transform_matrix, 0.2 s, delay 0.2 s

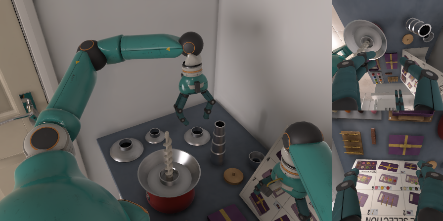R 493 -120 245, 0 0 -100, 0 100 0, 126, tips 0 -75 146, 12 74 147, -12 74 147. L 486 246 287, -6 -20 -98, 97 -24 -1, 53, tips 0 36 145, 12 -34 146, -12 -34 146. Base. Camera 48 -389 924, 37 70 -62, 86 -50 -5
right matrix: -1.000 0.000 0.001 0.493 0.000 1.000 -0.001 -0.120 -0.001 -0.001 -1.000 0.245; gripper: 0.126; thumb: 0.000 -0.075 0.146; index: 0.012 0.074 0.147; middle: -0.012 0.074 0.147
left matrix: 0.229 0.971 -0.060 0.486 0.950 -0.237 -0.202 0.246 -0.211 -0.011 -0.977 0.287; gripper: 0.053; thumb: 0.000 0.036 0.145; index: 0.012 -0.034 0.146; middle: -0.012 -0.034 0.146
base: 0.000 0.000 0.000

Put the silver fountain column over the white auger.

right matrix: -1.000 0.000 0.002 0.493 0.000 1.000 0.000 -0.120 -0.002 0.000 -1.000 0.246
left matrix: 0.046 0.999 -0.022 0.570 0.930 -0.050 -0.363 0.260 -0.364 -0.004 -0.932 0.246; thumb: 0.000 0.035 0.145
